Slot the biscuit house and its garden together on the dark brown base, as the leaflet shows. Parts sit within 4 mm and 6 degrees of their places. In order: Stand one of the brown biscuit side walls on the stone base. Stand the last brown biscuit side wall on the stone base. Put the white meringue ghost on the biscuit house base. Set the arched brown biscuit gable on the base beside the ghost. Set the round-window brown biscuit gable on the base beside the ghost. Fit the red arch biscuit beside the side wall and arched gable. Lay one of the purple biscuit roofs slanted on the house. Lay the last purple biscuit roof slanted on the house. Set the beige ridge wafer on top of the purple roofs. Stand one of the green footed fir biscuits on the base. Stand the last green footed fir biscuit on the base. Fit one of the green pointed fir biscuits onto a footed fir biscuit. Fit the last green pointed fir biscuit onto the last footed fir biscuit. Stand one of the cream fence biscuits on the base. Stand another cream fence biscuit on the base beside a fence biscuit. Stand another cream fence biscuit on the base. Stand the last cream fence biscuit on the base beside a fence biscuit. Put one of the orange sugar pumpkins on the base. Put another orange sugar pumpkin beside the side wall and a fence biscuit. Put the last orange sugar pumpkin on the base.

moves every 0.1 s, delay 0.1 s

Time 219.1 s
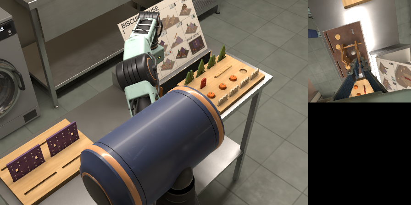C544 R497746530501600501431500572007e489660443

R500504500
R500505500
R500506500
R500506500
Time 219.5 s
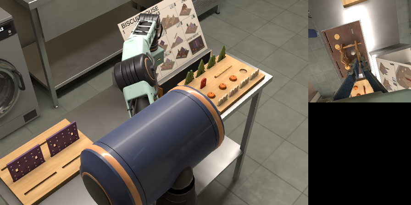C544 R497748530501600502431499572007e489660443

R500505500
R499505500
R499505500
R500506500
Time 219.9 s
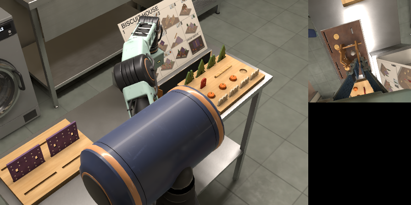C544 R497750530501600502431499572007e488661443

R500505500
R500505500
R500505500
R500505500
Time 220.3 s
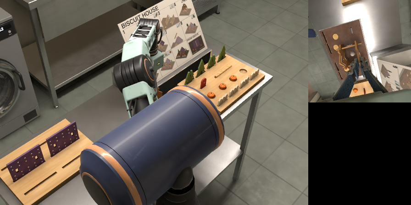C544 R497753530501600501431500572007e488662443

R500505500
R500505500
R500505500
R500505500
